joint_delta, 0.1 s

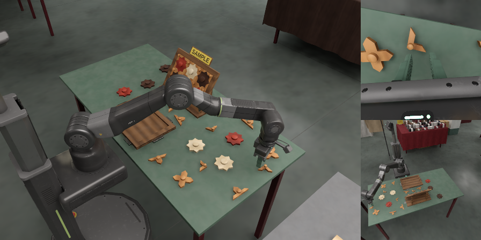R joints 37 71 28 0 81 38, 615 -493 50, 0 0 -100, -97 -26 0, 32. Torso joints 433. Base. Camera -176 -945 1061, 46 58 -67, 79 -62 0

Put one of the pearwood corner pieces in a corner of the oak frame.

R497546418500536503500 B500500500
